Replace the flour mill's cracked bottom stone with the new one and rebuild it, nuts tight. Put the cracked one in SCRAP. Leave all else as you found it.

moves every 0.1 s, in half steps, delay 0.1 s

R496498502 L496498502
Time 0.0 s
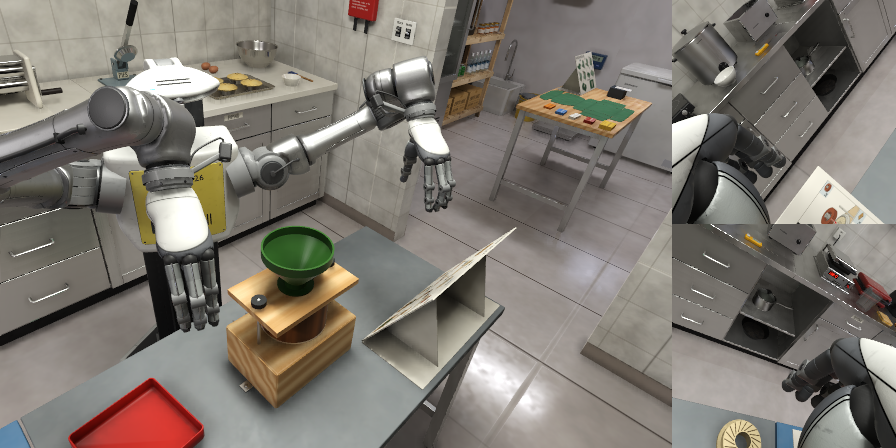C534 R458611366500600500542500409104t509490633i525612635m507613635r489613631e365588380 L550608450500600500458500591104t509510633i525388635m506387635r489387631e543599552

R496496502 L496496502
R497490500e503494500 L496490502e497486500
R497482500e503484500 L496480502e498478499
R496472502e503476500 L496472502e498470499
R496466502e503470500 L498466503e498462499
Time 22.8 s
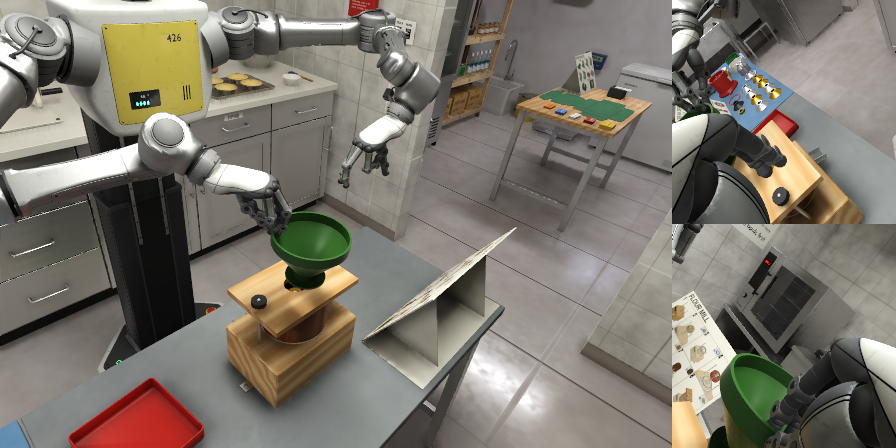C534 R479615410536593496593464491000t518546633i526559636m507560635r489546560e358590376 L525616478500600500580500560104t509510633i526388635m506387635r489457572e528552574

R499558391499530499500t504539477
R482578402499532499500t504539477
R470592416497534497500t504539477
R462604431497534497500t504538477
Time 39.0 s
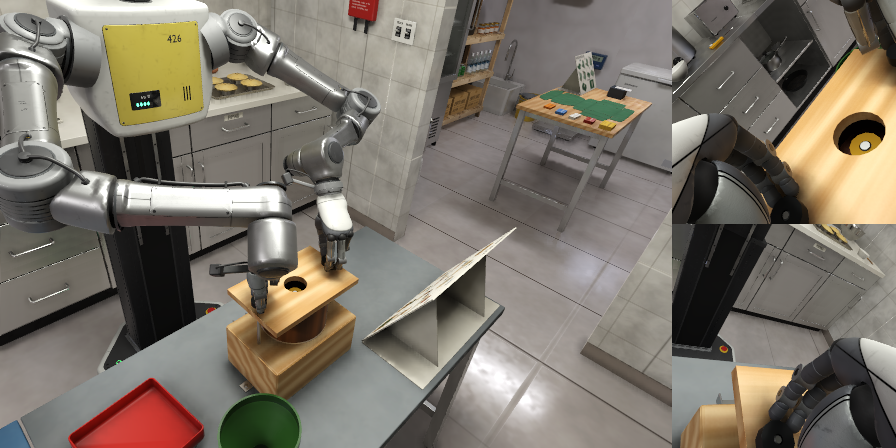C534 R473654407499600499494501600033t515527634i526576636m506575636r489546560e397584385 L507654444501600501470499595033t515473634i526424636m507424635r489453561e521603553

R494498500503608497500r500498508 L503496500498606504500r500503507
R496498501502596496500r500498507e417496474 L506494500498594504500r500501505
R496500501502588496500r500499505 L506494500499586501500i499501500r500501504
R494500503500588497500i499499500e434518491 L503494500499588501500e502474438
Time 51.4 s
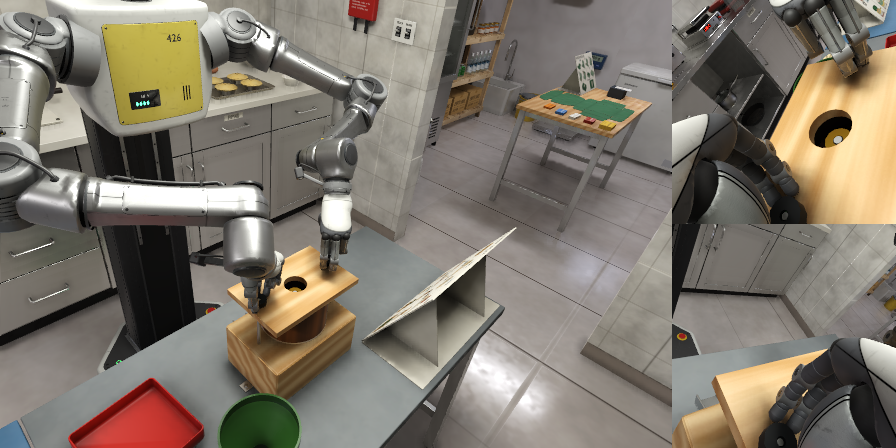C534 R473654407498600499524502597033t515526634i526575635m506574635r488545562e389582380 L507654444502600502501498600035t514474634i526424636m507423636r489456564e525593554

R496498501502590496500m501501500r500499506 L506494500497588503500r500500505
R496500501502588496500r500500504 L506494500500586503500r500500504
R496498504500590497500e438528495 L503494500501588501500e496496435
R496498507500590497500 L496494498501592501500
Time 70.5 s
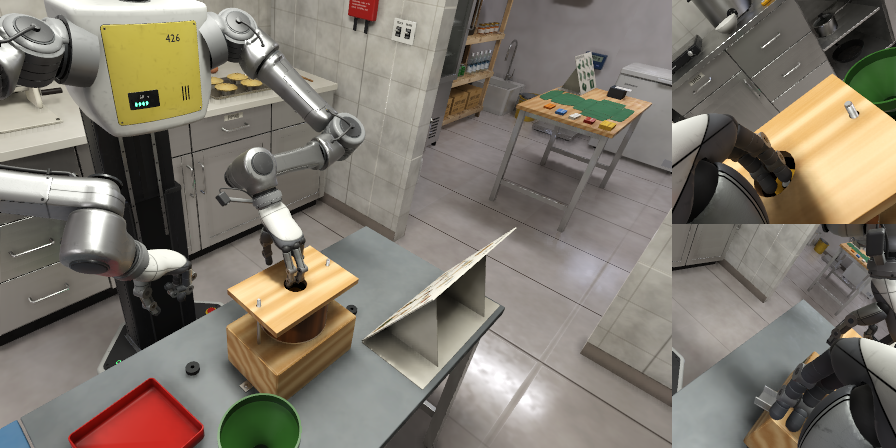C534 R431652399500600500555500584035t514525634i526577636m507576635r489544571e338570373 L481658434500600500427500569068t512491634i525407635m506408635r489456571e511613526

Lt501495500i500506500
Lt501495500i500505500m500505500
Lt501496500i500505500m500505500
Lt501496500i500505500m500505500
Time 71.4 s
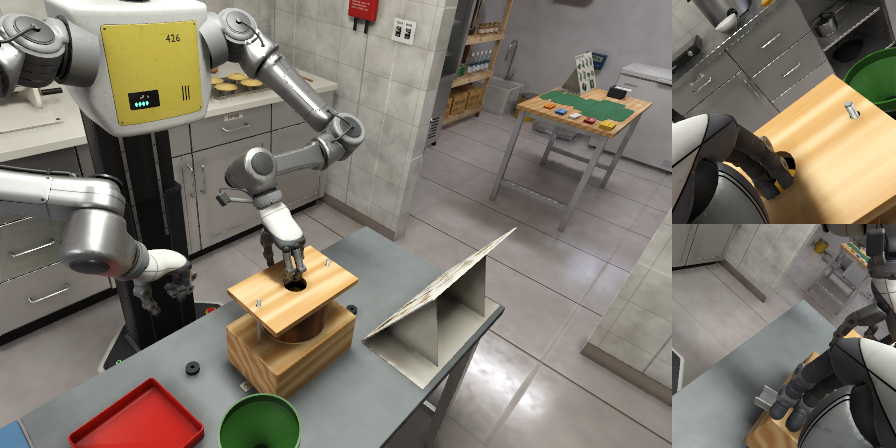C534 R431652399500600500555500584035t514525634i526577636m507576635r489544571e338570373 L481658434500600500427500569050t513484634i525417635m506417635r489456571e511613526

Lt505452483i498525494m499524492r500500497
Lt505453483i498526494r500500497
Lt505453483r500500497
Lt505453483r500499497
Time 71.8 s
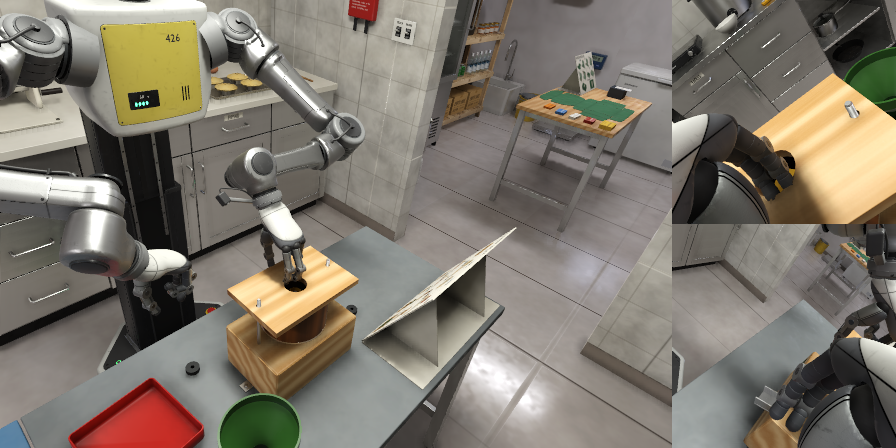C534 R431652399500600500555500584035t514525634i526577636m507576635r489544571e338570373 L481658434500600500427500568048t513482634i526418635m506417635r489456566e511613526

Lt505453483r500499497
Lt505453482r500499497
Lt505453482r500499497
Lt505453482
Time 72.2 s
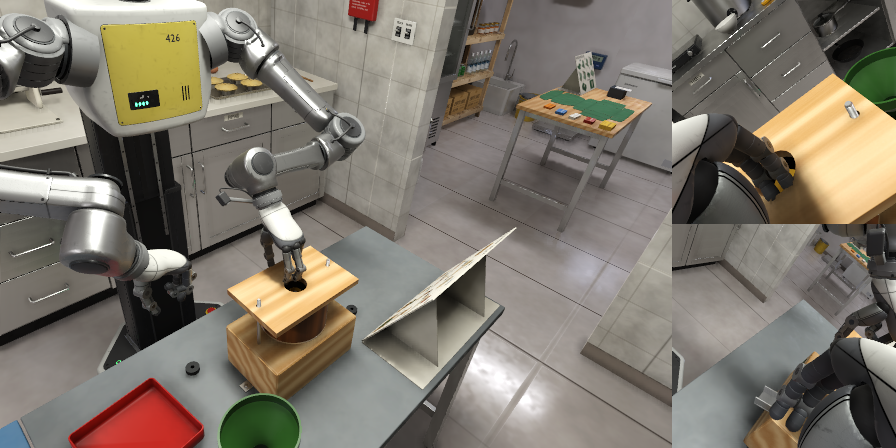C534 R431652399500600500555500584035t514525634i526577636m507576635r489544571e338570373 L481658434500600500427500568048t513482634i526418635m506418635r489455563e511613526

Lt505453483r500499499
Lt505453483r500499499
Lt505453483
L501498504t505453483
L501484504t505453483
L500468503t505453483
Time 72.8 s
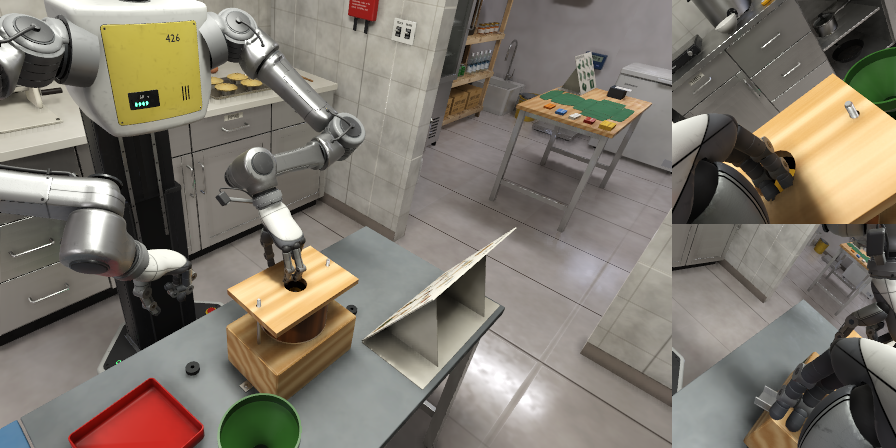C534 R431652399500600500555500584035t514525634i526577636m507576635r489544571e338570373 L481658434500600500427500568048t513482634i526418635m506418635r489454560e511613526

L500456503t505453483
L500452503t505453483
L500452503t505453483e510476488
L500450503t505453483e510474488
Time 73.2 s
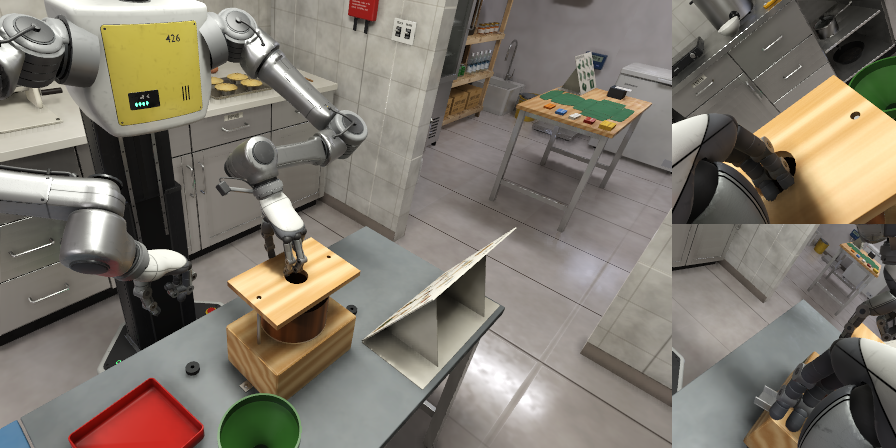C534 R431652399500600500555500584035t514525634i526577636m507576635r489544571e338570373 L481650434500600500427500569048t513482634i526418636m506417635r489454560e512611525

L505440506t505453483e516470493
L514426512500502500500t505453483e521462499
L535424525t505453483e531456521
L557434540499502499500t505453483e537454548
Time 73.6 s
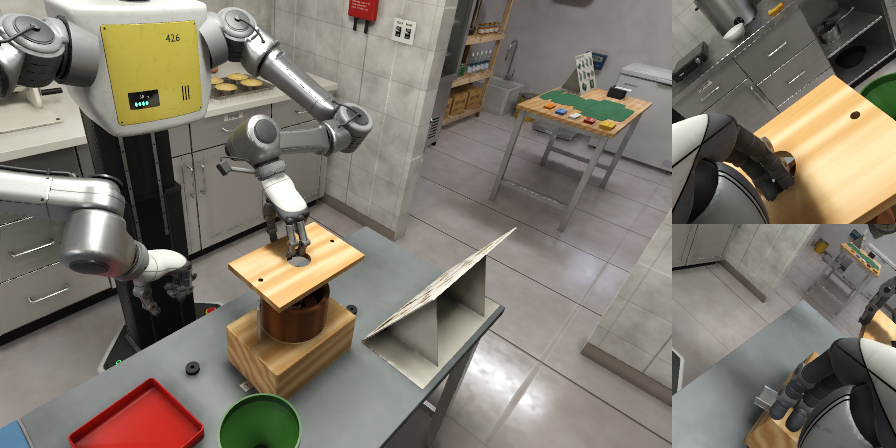C534 R431652399500600500555500584035t514525634i526577636m507576635r489544571e338570373 L482638435500600500428500569048t513482634i526418636m506417635r489454560e515604524

L575458556499504499500t505453483e539460579
L584482569500506500500t505453483e535470604
L587504575500506500500t505453483e526478618
R500496503 L584518577500504500500t505453483e516480619
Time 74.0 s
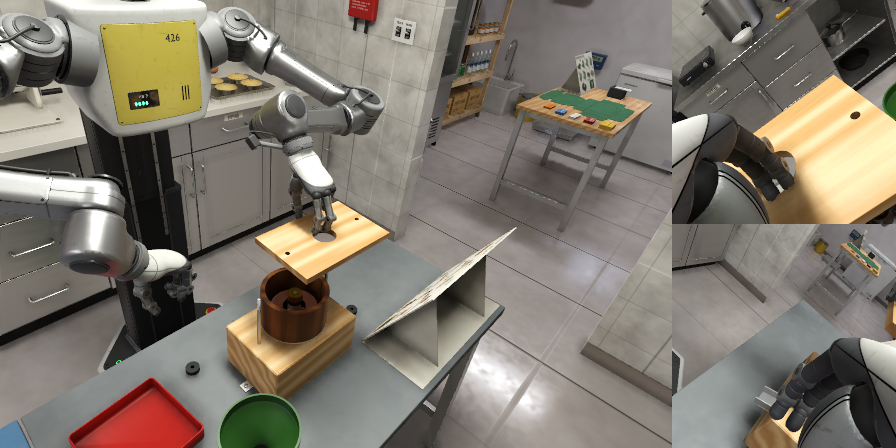C534 R431652399500600500555500584035t514525634i526577636m507576635r489544571e338570373 L497629445500600500430500571048t513482634i526418636m506417635r489454560e523596539

L577528581499504499500t505453483e505484619
L573536583499506499500t504453483e497484619
L568542584499506499500t504453483e490482614
L566546584499506499500t504453483e484478606
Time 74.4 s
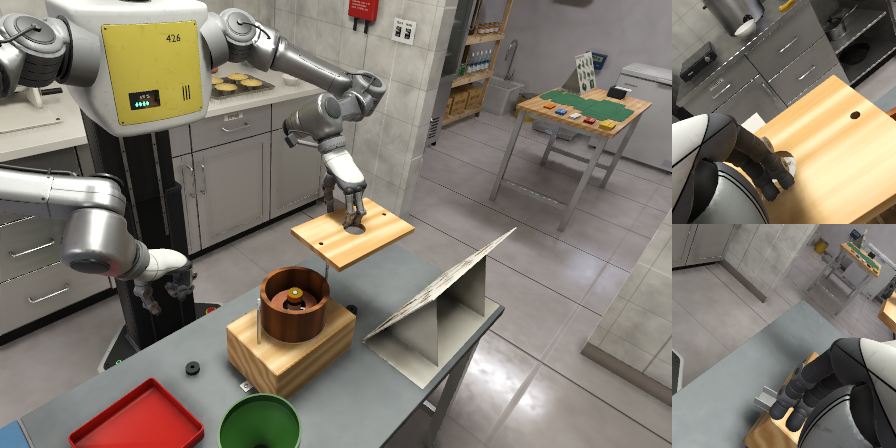C534 R431651399500600500555500584035t514525634i526577636m507576635r489544571e338570373 L513635461500600500433500574048t513482634i526418636m506417635r489454560e525592565

L560550584499506499500t504453483
L556552585500506500500t504453483
L550556585500506500500t504453483
L547558585499506499500t504453483
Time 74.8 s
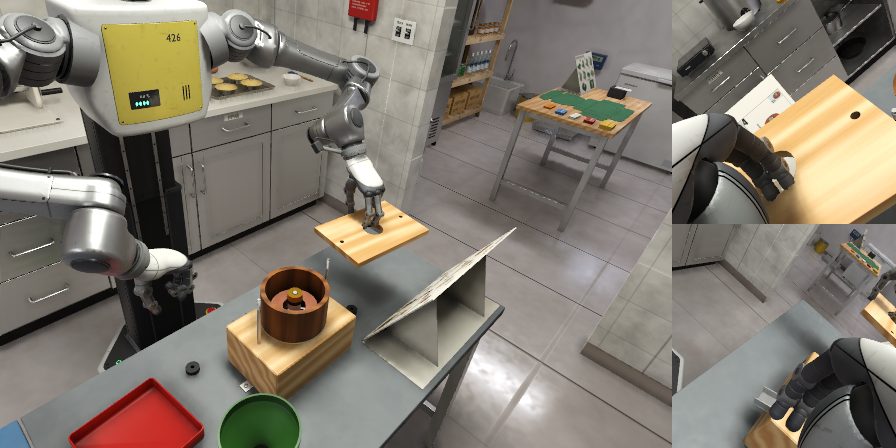C534 R431651399500600500555500584035t514525634i526577636m507576635r489544571e338570373 L527646479500600501436499577048t513482634i526418636m506418635r489454560e521587587

L544562585499506499500t504453483
L541564585499506499500t504453483
L537568583499506499500t504453483
L533570584500506500500t504453483i498526493
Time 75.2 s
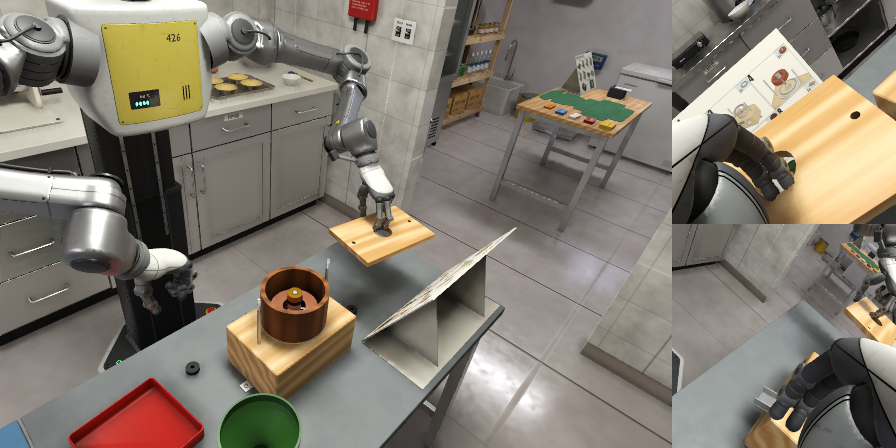C534 R431651399500600500555500584035t514525634i526577636m507576635r489544571e338570373 L537660496500600500440500580048t513482634i526418636m506418635r489454560e514584602

L529574580500506500500t504453483e478504532
L525576579499504499500t504453483e478514526
L521582574499504499500t504453483
L516586570499504499500t504453483
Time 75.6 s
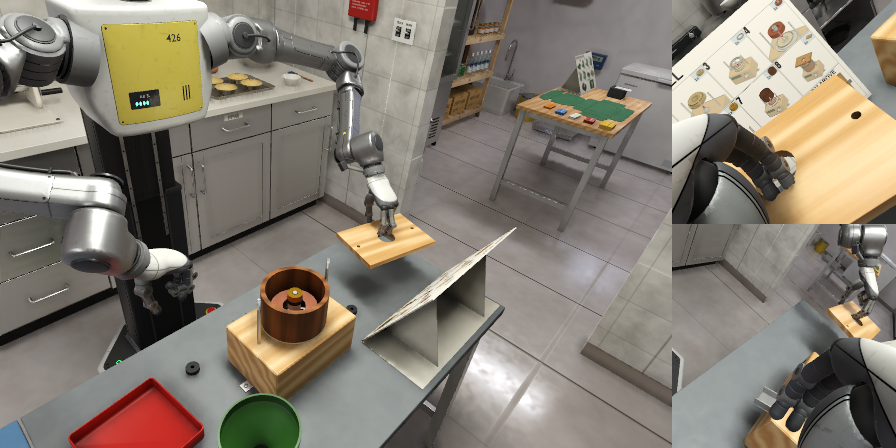C534 R431651399500600500555500584035t514525634i526577636m507576635r489544571e338570373 L543676513500600500444500583048t513482634i526418636m507417635r489454560e509584610

L512592563499504499500t504453483
L508596553501504499500t504453483
L505594537501504499500t504453483
L501586521t504453483i497526493
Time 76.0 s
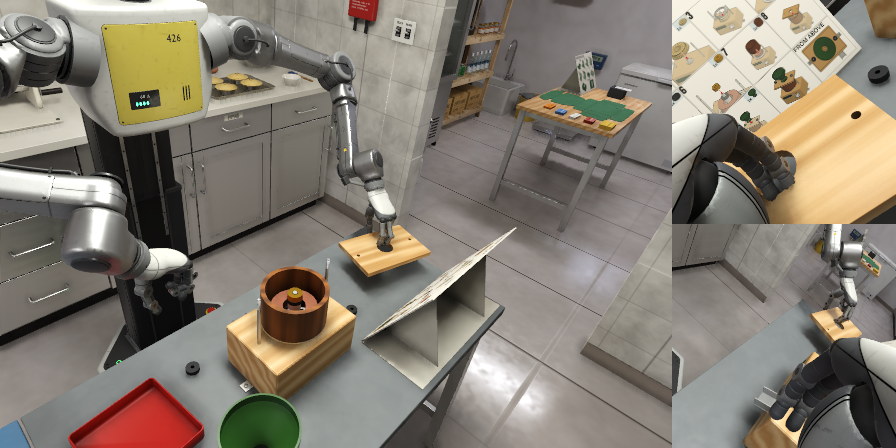C534 R431651399500600500555500584035t514525634i526577636m507576635r489544571e338570373 L547696527500600500447499585048t513482634i526418636m507417635r489454560e504594613

L498562510t504453483
L497534503499500499500t504453483
L497518500t504453483
L497514500t504453483
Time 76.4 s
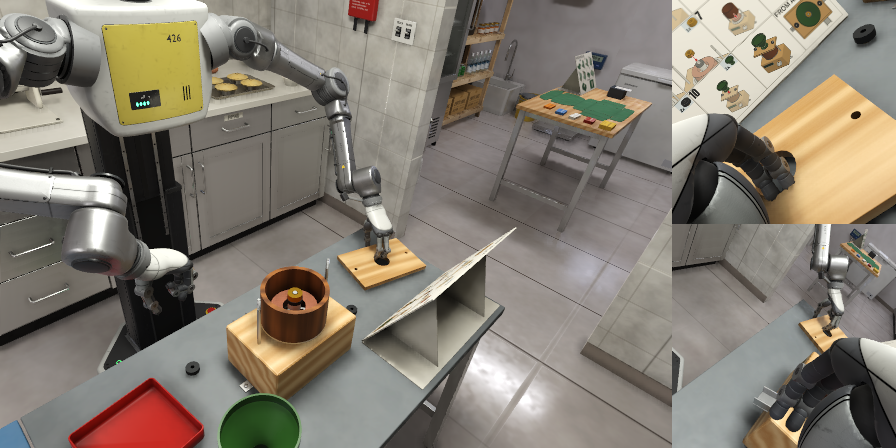C534 R431651399500600500555500584035t514525634i526577636m507576635r489544571e338570373 L547711530499600500448499585048t513482634i526418636m507417635r489454560e500605610

Lt504453483
L499500499t504453483
Lt504453483
Lt504453483
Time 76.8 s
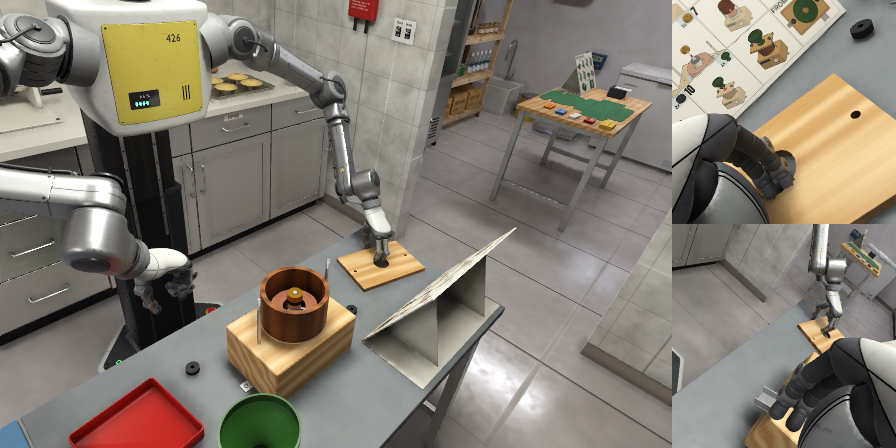C534 R431651399500600500555500584035t514525634i526577636m507576635r489544571e338570373 L547713530500600500448500585048t513482634i526418635m507418635r489454560e499607609

L499496501t504453483
Lt504453483
Lt504453483
Lt504453483
L497498500t503457487i497523494m500521494
L499500499t501479496i499511498m500510498
Lt500501500i501500500m499500500
L499500501i500499500m499499500
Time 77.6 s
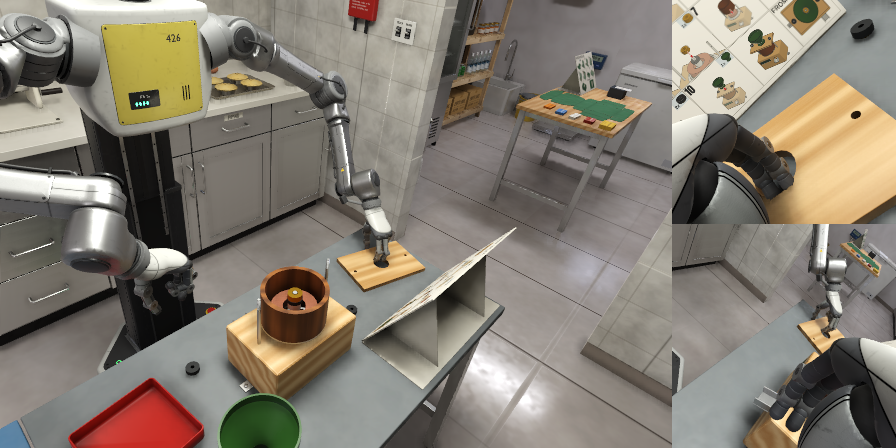C534 R431651399500600500555500584035t514525634i526577636m507576635r489544571e338570373 L547713529500600500448500585049t513483634i526418635m507418635r489454560e499607609

Li500499500
Lt500499500i500499500m500499500
Lt500501500i500498500m500498500
Lt499504500i500494500m500494500r500501502
Lt499507499i500492500m500491500r500501505
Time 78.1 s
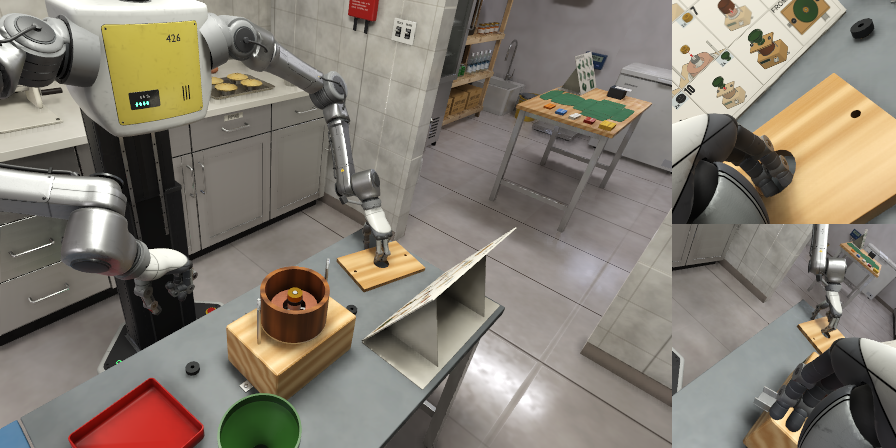C534 R431651399500600500555500584035t514525634i526577636m507576635r489544571e338571373 L547713530500600500448500585054t513485634i526415635m506415635r489454560e499608609

L497488500t499507500i500491500m500491500r500502508
L497474500t499503500i500496500m500495500r500502507
L497462500m500499500r500501505
L497456500t500499500i499501500m500502500r500500503
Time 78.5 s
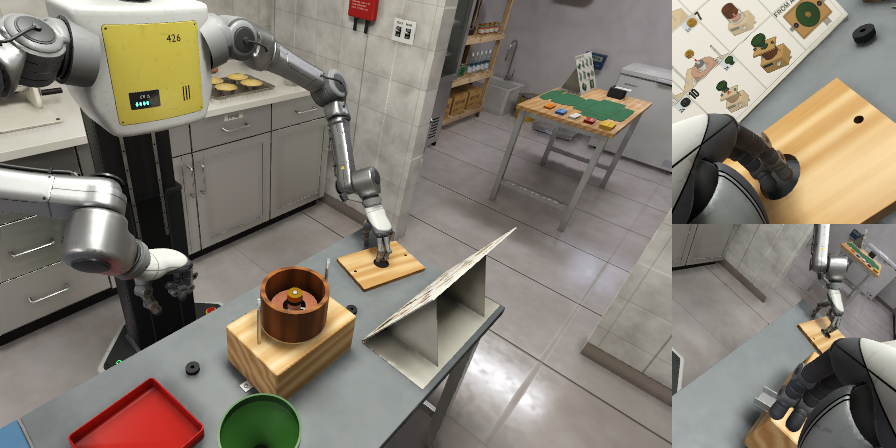C534 R431651399500600500555500584035t514525634i526577636m507576635r489544571e338571373 L547710530500600500448500585070t512492634i526406636m506405635r489456568e499606610

L490446490499502499500r500500502
L477432472497504497500i500501500
L459424448494506497500
L445420428492508497500
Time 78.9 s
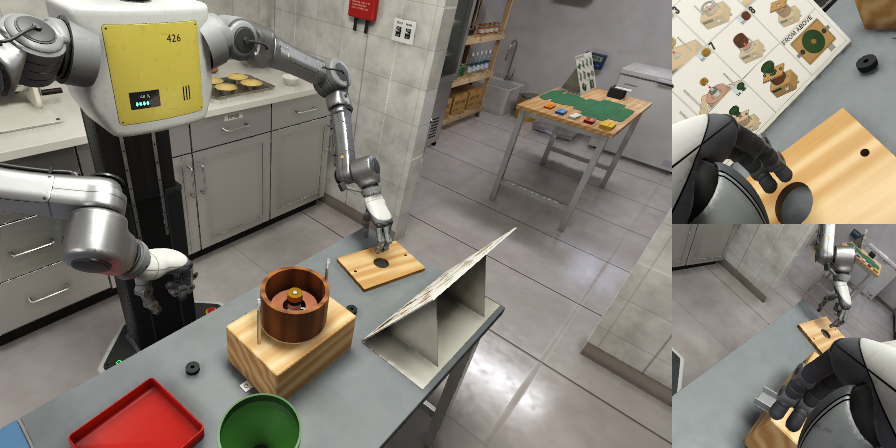C534 R431651399500600500555500584035t514525634i526577636m507576635r489544571e338571373 L545697526502600499449502586068t512491634i526407636m506407636r489456571e501599613

L436422415490510495500
L433426409489510494500
L430430406487512495500e512512478
L429434407487514495500e514518471
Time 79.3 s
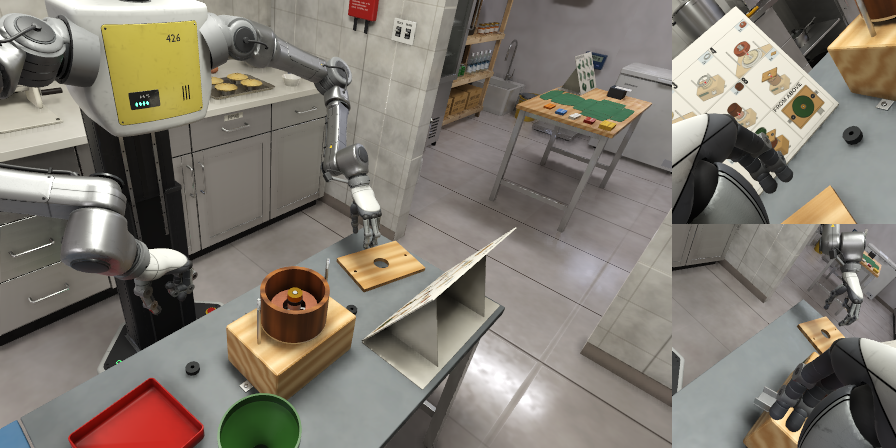C534 R431651399500600500555500584035t514525634i526577636m507576635r489544571e338571373 L532682507505599491455510589068t512491634i526407636m506407636r489456571e502597613

L429436407486514494500e512528464
L429440405485514495500e512536458
L428442403485514495500e514540448
L428442403485514495500
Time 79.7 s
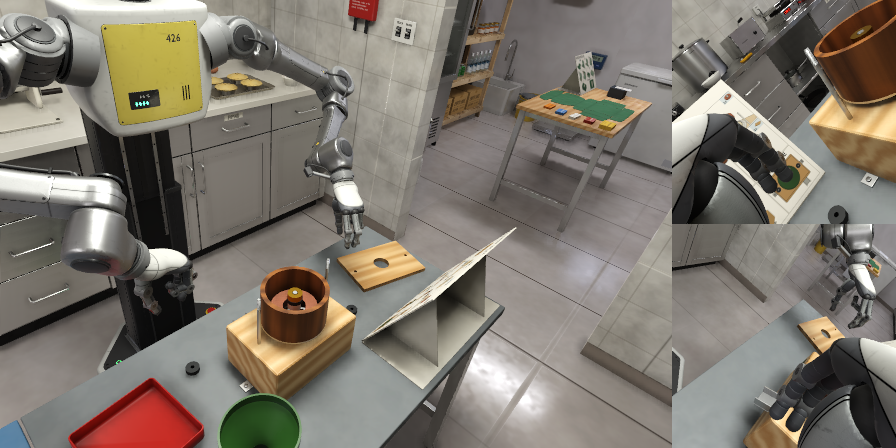C534 R431651399500600500555500584035t514525634i526577636m507576635r489544571e338571373 L517669486508598481465521591068t512491634i526407636m506407636r489456571e504603606

L428444403485514495500
L428446403486512497500
L426452402486512497500
L426456399487510498500e508548401
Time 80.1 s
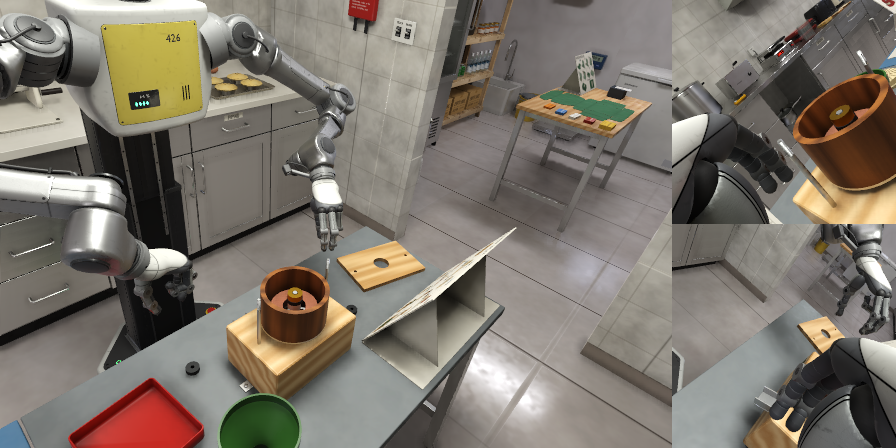C534 R431651399500600500555500584035t514525634i526577636m507576635r489544571e338570373 L502657465509595471474531592068t512491634i526407636m506407636r489456571e506613593

L430466406490510498500
L439480418493508498500
L456502442493504498500
L474518470
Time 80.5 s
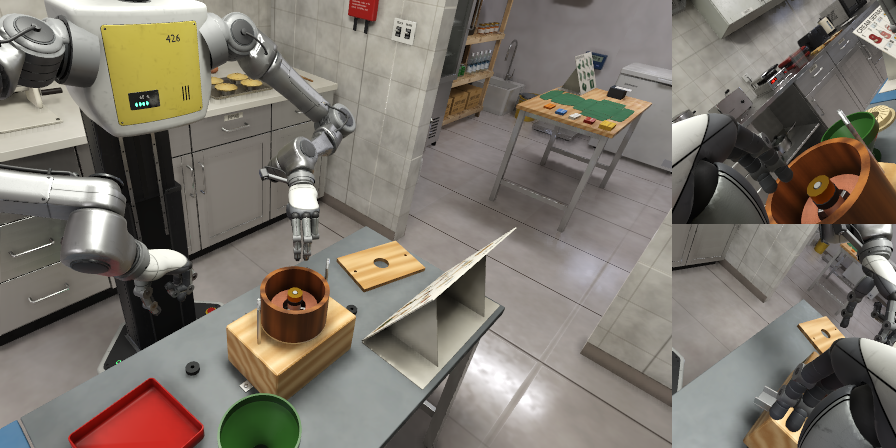C534 R431651399500600500555500584035t514525634i526577636m507576635r489544571e338570373 L489652446508593464480537591068t512491634i526407636m506407636r489456571e507622573

R498498504 L489520491497502500500
hold
hold
hold
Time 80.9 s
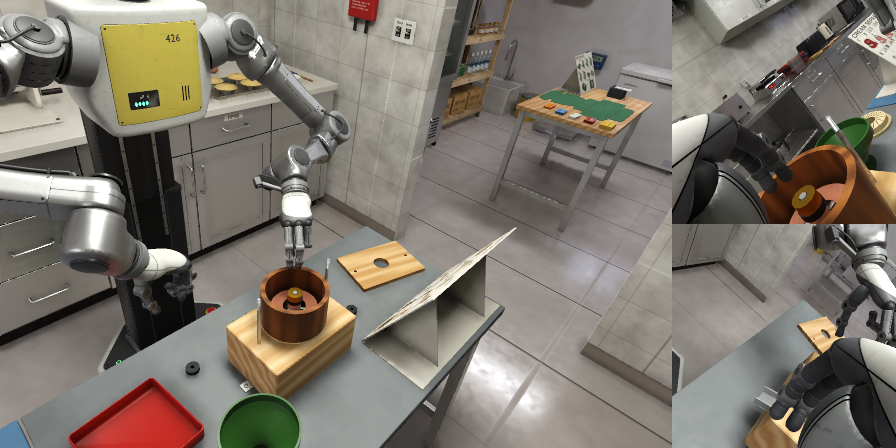C534 R431651399500600500555500584035t514525634i526577636m507576635r489544571e338570373 L487655443508592463481538590068t512491634i526407636m506407636r489456571e503627569

L500510503t500499500
L499522501t501496500i500504500m501504500
L497532503t501492500i500507500m501508500
L497534503t502490500i500510500m500510500
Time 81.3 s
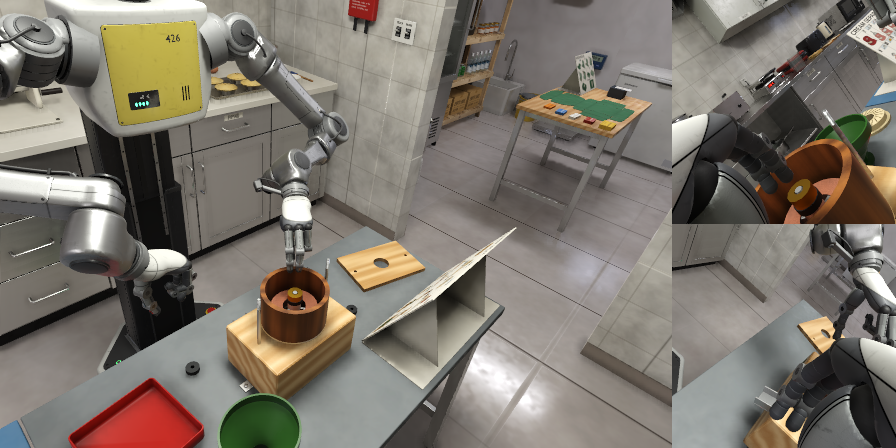C534 R431652399500600500555500584035t514525634i526577636m507576635r489544571e338571373 L487658443508592463481538590063t512489634i526409636m507409636r489456571e502628569

L500532503t502489500i500511500m500511500
L500524503t502490500i500511500m500511500
L500514503t501491501i500511500m500511500
Lt501492501i500505500m500505500
